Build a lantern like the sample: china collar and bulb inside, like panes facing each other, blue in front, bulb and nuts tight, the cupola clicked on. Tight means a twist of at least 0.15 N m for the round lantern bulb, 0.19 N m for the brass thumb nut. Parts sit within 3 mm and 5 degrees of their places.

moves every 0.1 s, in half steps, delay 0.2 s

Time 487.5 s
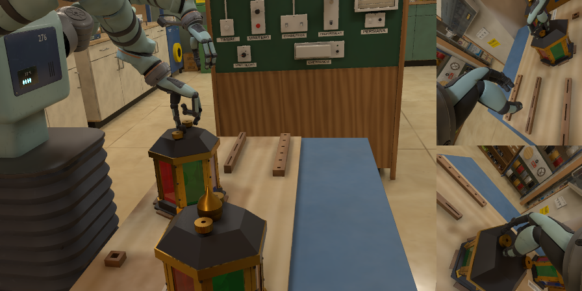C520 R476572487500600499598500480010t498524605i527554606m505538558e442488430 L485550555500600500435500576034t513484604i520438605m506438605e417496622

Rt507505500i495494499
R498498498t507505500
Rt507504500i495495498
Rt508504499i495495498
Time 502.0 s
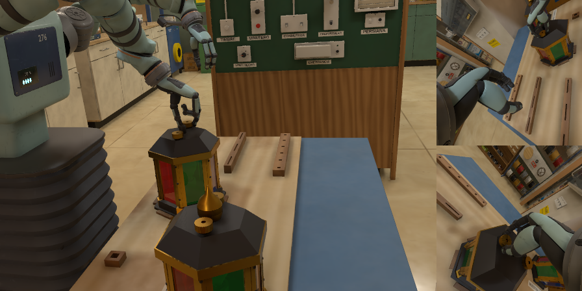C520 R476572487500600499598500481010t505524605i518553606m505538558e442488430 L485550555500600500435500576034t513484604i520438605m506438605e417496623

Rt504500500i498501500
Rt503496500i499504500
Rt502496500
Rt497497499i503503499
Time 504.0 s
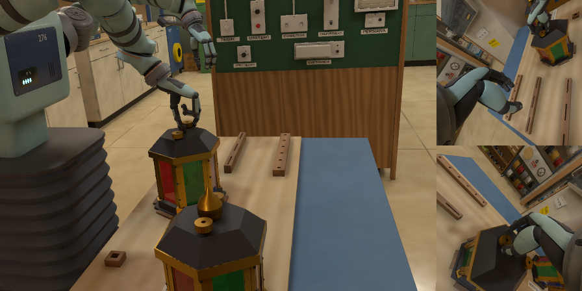C520 R476572487500600499598500481010t506524605i517554606m505538558e442488430 L485550555500600500435500576034t513484604i520438605m506438605e417496622

Rt503497500i498502500
Rt502495500i499504500
Rt499496499i501503499
Rt492499500i507502500
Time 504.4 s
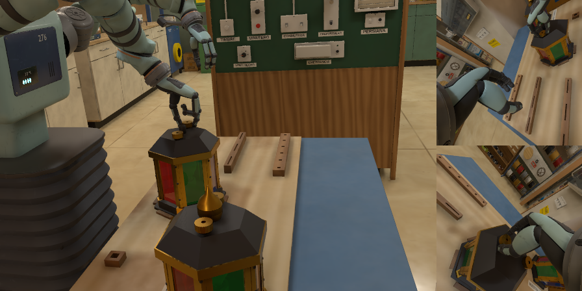C520 R476572487500600499598500481013t513522605i513556606m505538558e442488430 L485550555500600500435500576034t513484604i520438605m506438605e417496623

Rt486503500i512498500
Rt485507500i513494500
Rt491508500i508493500
Rt499508499i501492499
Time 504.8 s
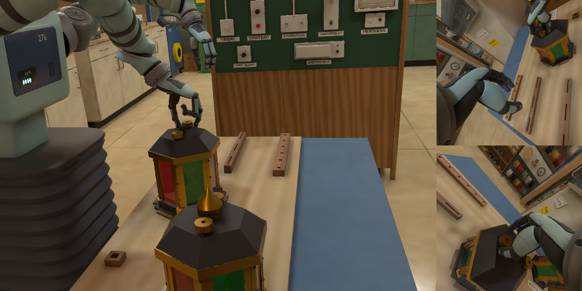C520 R476572487500600499598500480017t506519605i519558606m505538558e442488430 L485550555500600500435500576034t513484604i520438605m506438605e417496622

Rt506509499i496491498
Rt507509499i494491498
Rt507505500i496494499
Rt507504500i496495499
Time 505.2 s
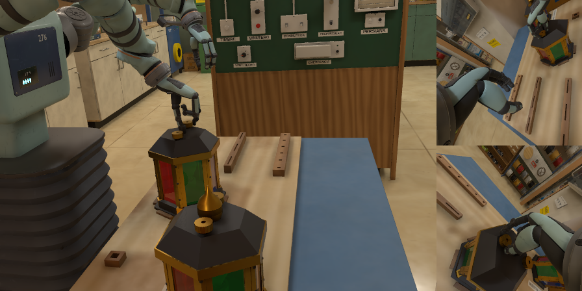C520 R476572487500600499598500480003t500528604i526550605m505538558e442488430 L485550555500600500435500576034t513484604i520438605m506438605e417496622

Rt508504499i495495498
Rt509504499i494496498
Rt510504498i494495497
Rt510505498i494495497
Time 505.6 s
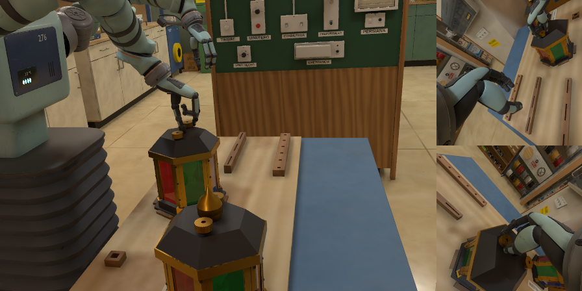C520 R476572487500600499598500481005t501527604i523551606m505538558e442488430 L485550555500600500435500576034t513484604i520438605m506438605e417496623

Rt510506498i494494497
Rt510508498i496493498
hold
Rt504499500i499502500
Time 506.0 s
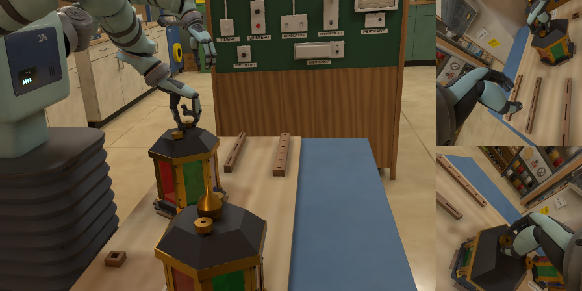C520 R476572487500600499598500481011t508523604i516554605m505538558e442488430 L485550555500600500435500576034t513484604i520438605m506438605e417496623

Rt502496500i499504500
Rt501495500i499504500
Rt495497500i504502500
Rt488501500i510499500
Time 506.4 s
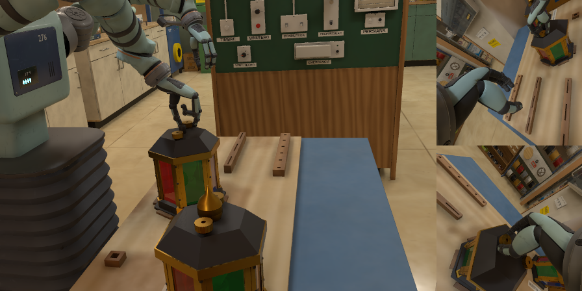C520 R476572487500600499598500481014t514522604i513557605m505538558e442488430 L485550555500600500435500576034t513484604i520438605m506438605e417496623

Rt485505500i514495500
Rt488508500i510493500
Rt496508500i504493500
Rt503509499i497492498
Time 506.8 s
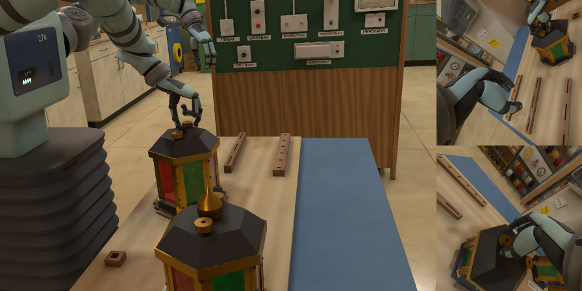C520 R476572487500600499598500480015t503520605i522557606m505538558e442488430 L485550555500600500435500576034t513484604i520438605m506438605e417496622

Rt507509499i495491498
Rt507505500
Rt507504500i496494499
Rt507504499i495495498
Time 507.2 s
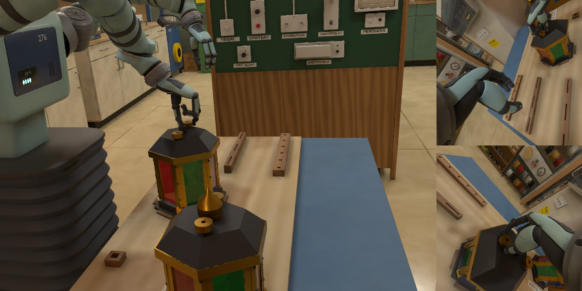C520 R476572487500600499598500480003t500528604i525550605m505538558e442488430 L485550555500600500435500576034t513484604i520438605m506438605e417496622

Rt508504499i494495498
Rt509504498i494496497
Rt510505498i494495497
Rt511506498i495494498
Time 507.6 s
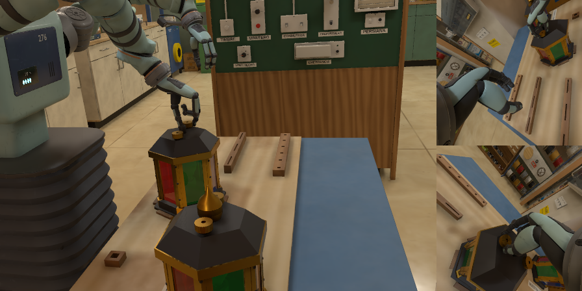C520 R476572487500600499598500481007t502526604i521552606m505538558e442488430 L485550555500600500435500576034t513484604i520438605m506438605e417496623

Rt510507498i495493498
Rt509508498
Rt504500500i497501500
Rt503497500i499503500
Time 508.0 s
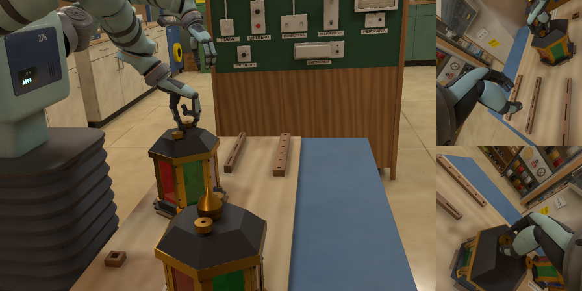C520 R476572487500600499598500481011t511523604i514555606m505538558e442488430 L485550555500600500435500576034t513484604i520438605m506438605e417496623

Rt502496500i499504500
Rt498496500i502503500
Rt491499500i508501500
R498498498t486504500i513497500
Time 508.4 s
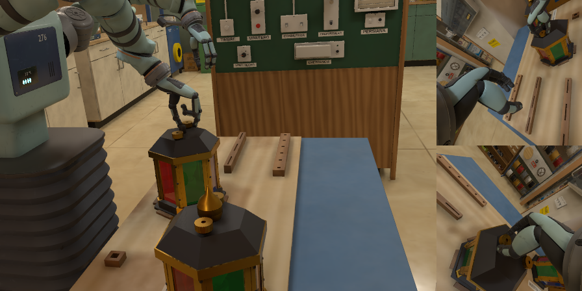C520 R476572487500600499598500481016t514520604i512558606m505538558e442488430 L485550555500600500435500576034t513484604i520438605m506438605e417496623

Rt486507500i513494500
Rt492508500i507493500
Rt500508500i500492499
Rt506509499i495491498
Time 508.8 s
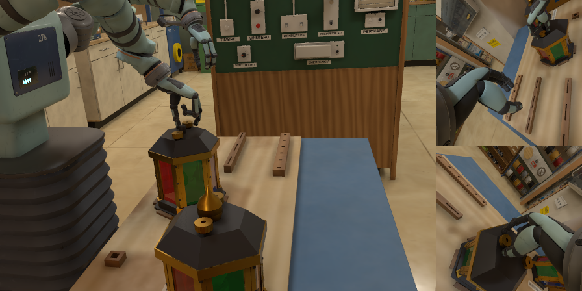C520 R476572487500600499598500480011t499523605i527555606m505538558e442488430 L485550555500600500435500576034t513484604i520438605m506438605e417496622

Rt507509499i494491498
Rt507505499i496494498
Rt507504499i496495498
Rt508504499i495495498
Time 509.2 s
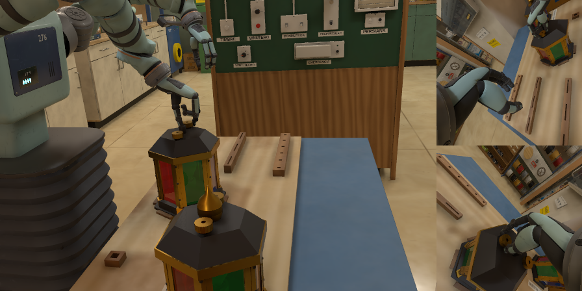C520 R476572487500600499598500480003t500528604i524550606m505538558e442488430 L485550555500600500435500576034t513484604i520438605m506438605e417496622

Rt509504499i494496498
Rt510504499i493495498
Rt511505499i494495498
Rt510506498i494494498
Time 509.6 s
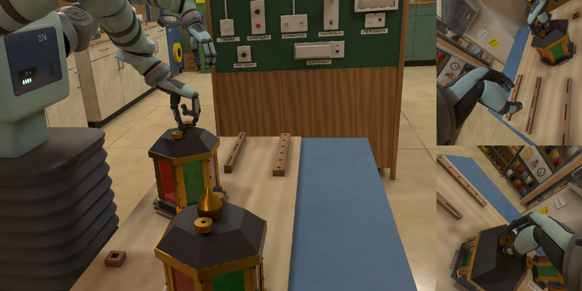C520 R476572488500600499598500481007t503526604i521552606m505538558e442488430 L485550555500600500435500576034t513484604i520438605m506438605e417496623

Rt509508498
hold
Rt503505499i499495499
Rt502499499i499501499
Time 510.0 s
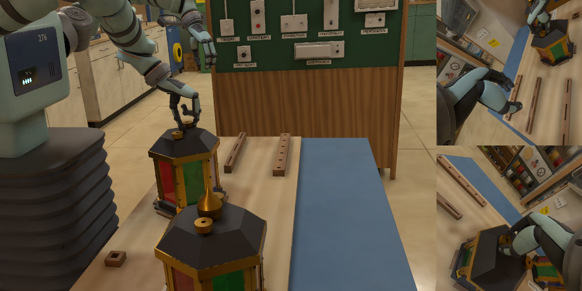C520 R476572487500600499598500481011t511523605i513555606m505538558e442488430 L485550555500600500435500576034t513484604i520438605m506438605e417496622

Rt502495500i499505500
hold
hold
Rt499499500
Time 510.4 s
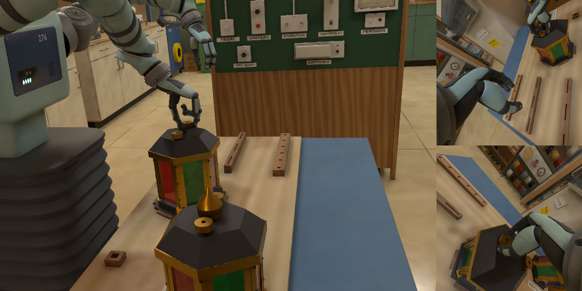C520 R476572487500600499598500481015t514520604i512557605m505538558e442488430 L485550555500600500435500576034t513484604i520438605m506438605e417496622

Ri501501500
Rt501500500i500501500
Rt499500500i500501500m500499502
Rm500499503
Rt499500500i500502500m500499503
Rt499505500i500494500m500500502
Rt500505500i500494500
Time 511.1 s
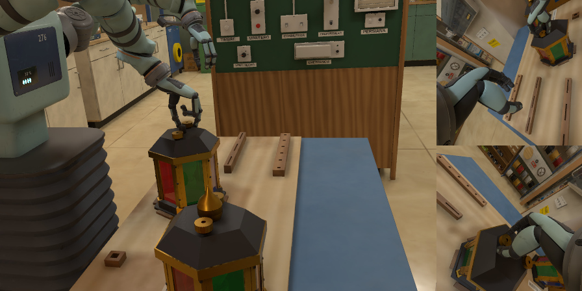C520 R476572487500600499598500480017t513518604i512559605m505537561e442488430 L485550555500600500435500576034t513484604i520438605m506438605e417496622

Rt500505500
Rt500505500i500498500
Rt500503499i501494499
Rt501506498i502491497m500500498
Rm500500497
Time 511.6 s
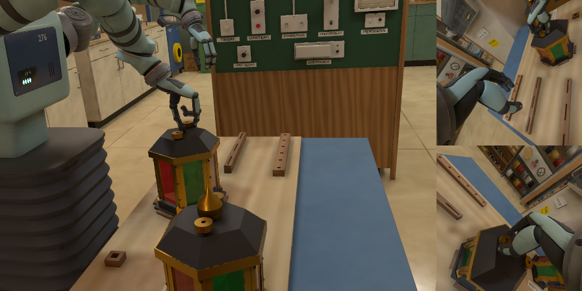C520 R476572487500600499598500480011t513523605i512556606m506537562e442488430 L485550555500600500435500576034t513484604i520438605m506438605e417496622

Rt500507499i501490498
Ri501491498m500500497
Rt500508498
Rm500500497
hold
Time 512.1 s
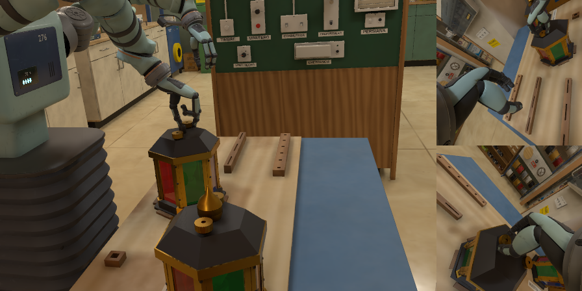C520 R476572487500600499598500480011t513523605i513554606m506537559e442488430 L485550555500600500435500576034t513484604i520438605m506438605e417496623

hold
Rm500500498
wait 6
Rt500503499i500497499m500500501
Rt500496500i500504500m500500502
Rt499495500i502505500m500500503
Rt494497500i507503500
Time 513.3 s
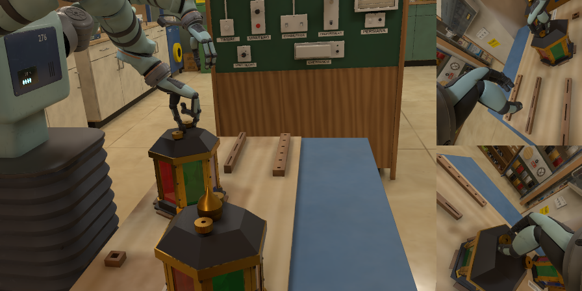C520 R476572487500600499598500480011t513523604i513555606m506537555e442488430 L485550555500600500435500576034t513484604i520438605m506438605e417496623

Rt489502500i511499500m500500502
Rt486506500i512494500
Rt490507500i508493500m500500502
Rt498508500i502493500
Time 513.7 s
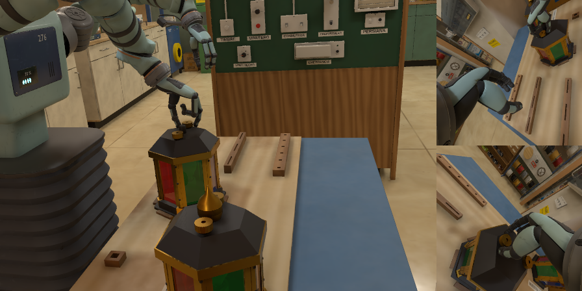C520 R476572487500600499598500480016t507519604i519558606m506537558e442488430 L485550555500600500435500576034t513484604i520438605m506438605e417496623

Rt505509500i497491499
Rt507509499i494491498
Rt507505500i495494498
Rt507504499
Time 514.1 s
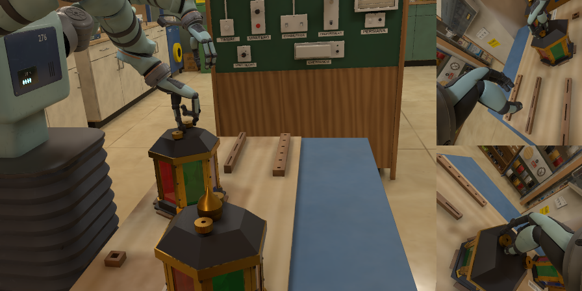C520 R476572487500600499598500480003t500528605i526550606m506537559e442488430 L485550555500600500435500576034t513484604i520438605m506438605e417496622

Rt508504499i496495498m500500501
Rt509504499i495495498
Rt510504499i494495498
Rt511505499i493495498
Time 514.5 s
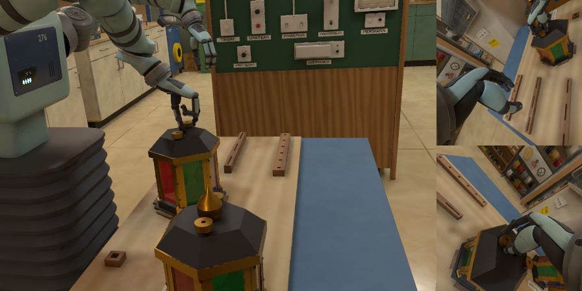C520 R476572488500600499598500481004t501527604i523550606m506537560e442488430 L485550555500600500435500576034t513484604i520438605m506438605e417496623

Rt511506499i494494498
Rt511507498i495493498
Ri497493498
Rt506499500i498502500
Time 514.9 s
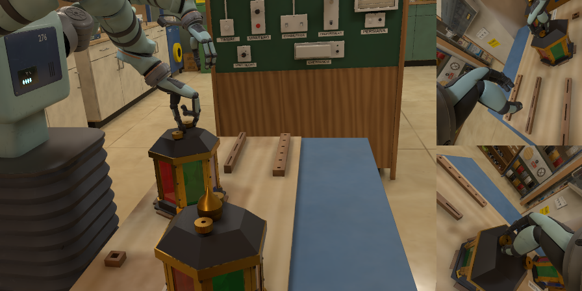C520 R476572488500600499598500481009t507524605i517553606m506537560e442488430 L485550555500600500435500576034t513484604i520438605m506438605e417496622

Rt504496500i498504500
Rt503495500i499505500
Rt497497500i502503500
R498498498t490500500i509500500
